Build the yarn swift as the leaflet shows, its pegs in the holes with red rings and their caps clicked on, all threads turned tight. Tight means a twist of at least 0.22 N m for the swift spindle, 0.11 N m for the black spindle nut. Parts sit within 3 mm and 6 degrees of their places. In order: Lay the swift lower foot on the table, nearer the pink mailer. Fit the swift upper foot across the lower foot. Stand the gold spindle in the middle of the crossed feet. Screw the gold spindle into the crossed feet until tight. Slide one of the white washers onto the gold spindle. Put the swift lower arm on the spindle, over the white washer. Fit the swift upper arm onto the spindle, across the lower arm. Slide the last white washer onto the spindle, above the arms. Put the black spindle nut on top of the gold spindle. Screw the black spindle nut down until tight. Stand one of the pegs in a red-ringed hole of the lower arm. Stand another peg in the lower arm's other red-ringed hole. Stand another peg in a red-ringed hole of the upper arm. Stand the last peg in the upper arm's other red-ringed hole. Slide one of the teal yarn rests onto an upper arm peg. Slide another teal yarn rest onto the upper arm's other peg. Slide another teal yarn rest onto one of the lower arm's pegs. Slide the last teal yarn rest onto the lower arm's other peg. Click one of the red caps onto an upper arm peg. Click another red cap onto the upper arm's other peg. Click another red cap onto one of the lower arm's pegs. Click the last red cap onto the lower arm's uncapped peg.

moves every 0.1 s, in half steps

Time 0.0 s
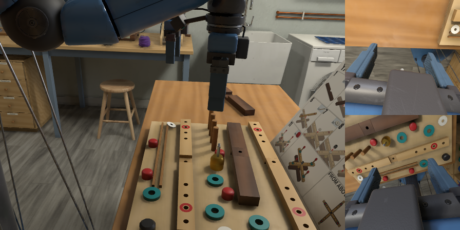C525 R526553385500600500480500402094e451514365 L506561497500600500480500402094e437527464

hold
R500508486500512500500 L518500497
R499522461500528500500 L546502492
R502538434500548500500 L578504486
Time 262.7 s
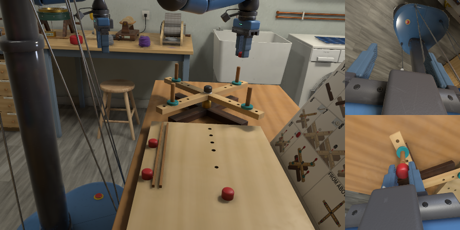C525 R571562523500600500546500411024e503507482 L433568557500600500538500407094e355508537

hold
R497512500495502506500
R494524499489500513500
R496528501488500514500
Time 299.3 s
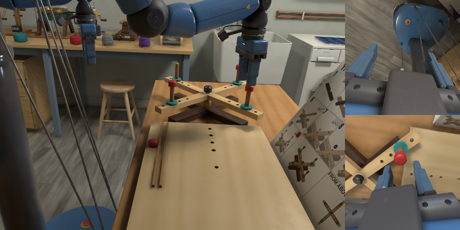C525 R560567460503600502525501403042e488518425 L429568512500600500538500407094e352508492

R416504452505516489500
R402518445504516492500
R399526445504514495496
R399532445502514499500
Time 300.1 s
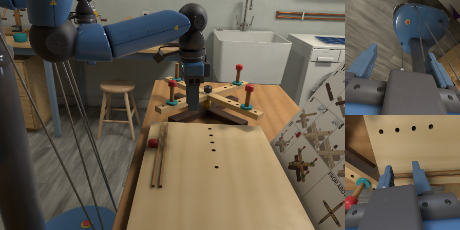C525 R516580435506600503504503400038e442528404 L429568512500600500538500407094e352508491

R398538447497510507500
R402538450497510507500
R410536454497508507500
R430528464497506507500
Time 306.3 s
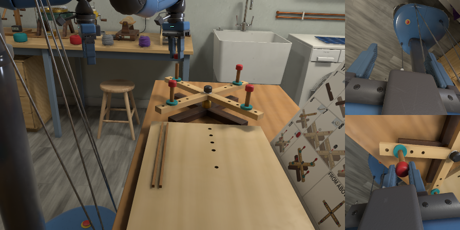C525 R510567527507599491584489447025e473509459 L429568512500600500538500407094e352508492

R499522498490500490500
R499518498493500493500
R500512500
R502508499
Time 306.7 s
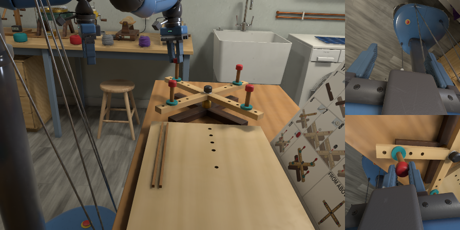C525 R510571527512598487583483447025e472507461 L429568512500600500538500407094e352508492

R502504496501500502500
R504502495505500504500
R502502496513500511500
R500504497519500516500
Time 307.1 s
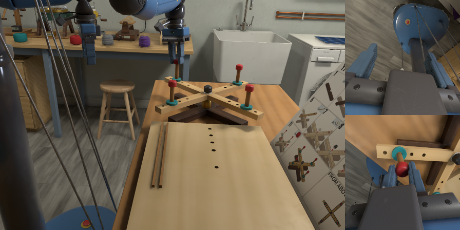C525 R510572526506600493584491446025e473509458 L429568512500600500538500407094e352508492

R500506500517500513500
R498508501511500509500
hold
hold
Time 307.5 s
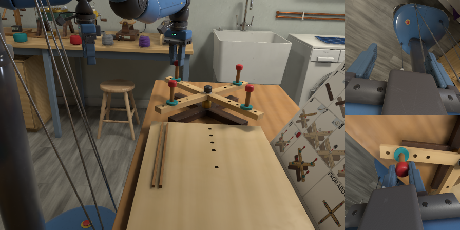C525 R510573526500600500584500446025e474511455 L429568512500600500538500407094e352508491

hold
hold
R500512500
R500524500
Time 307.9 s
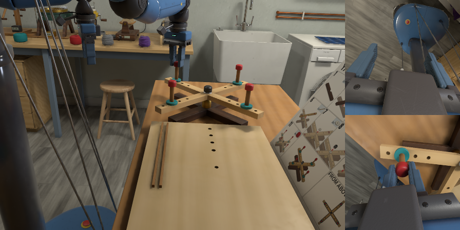C525 R510575526500600500584500446025e474511455 L429568512500600500538500407094e352508492

R500526500
R500526500
R500528500
R498536497
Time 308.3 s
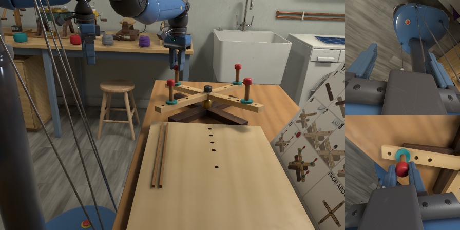C525 R510578527501600501584500446025e474510456 L429568512500600500538500407094e352507492

R498544494
R500548493
R500538493
R498528494
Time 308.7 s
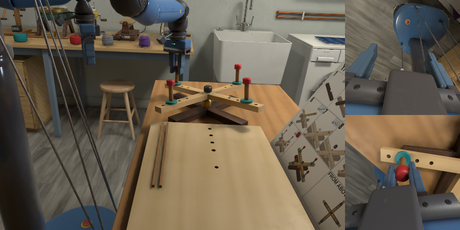C525 R510582527501600501584500446025e474510456 L429568512500600500538500407094e352507492

hold
hold
hold
R499526491
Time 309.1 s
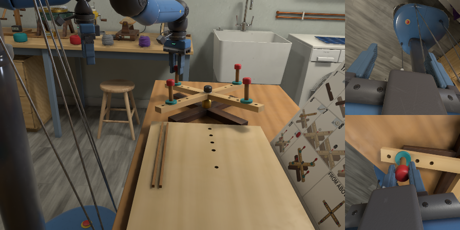C525 R510582527502600502584500446025e474510456 L429568512500600500538500407094e352508492

hold
hold
hold
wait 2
R499530491
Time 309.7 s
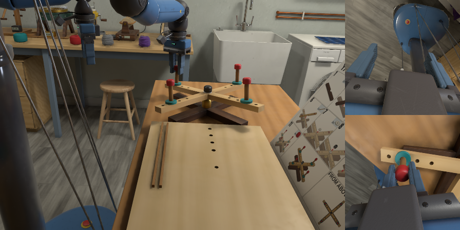C525 R510582527501600502584500446025e474510456 L429568512500600500538500407094e352508492

R499534491
hold
hold
hold
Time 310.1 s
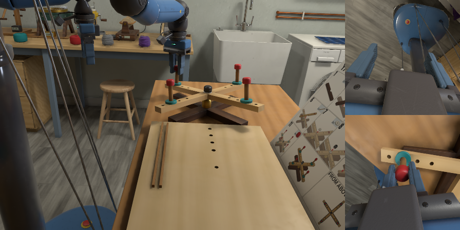C525 R510582528502600502584500446025e474510457 L429568512500600500538500407094e352507492

hold
hold
hold
hold
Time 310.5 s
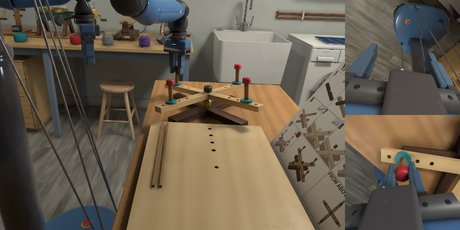C525 R510582528502600502584500446025e474510457 L429568512500600500538500407094e352508492

hold
hold
hold
R497524490
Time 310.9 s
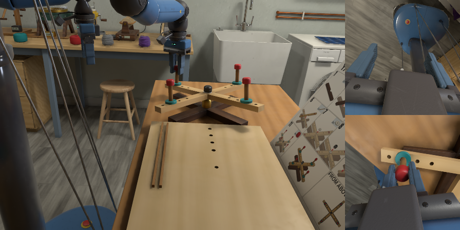C525 R510582528502600502584500446025e474510457 L429568512500600500538500407094e352508492

R496516488
R496508488
R496502491
R497496492497498502500
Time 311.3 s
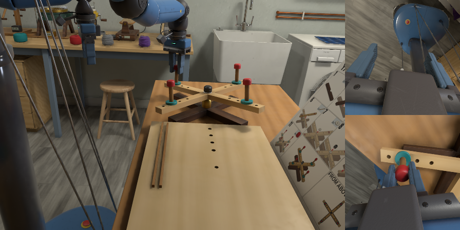C525 R510581527501600502584500446025e474511455 L429568512500600500538500407094e352508492

R497488492
R498484494
R500484497
R502490496499500498500
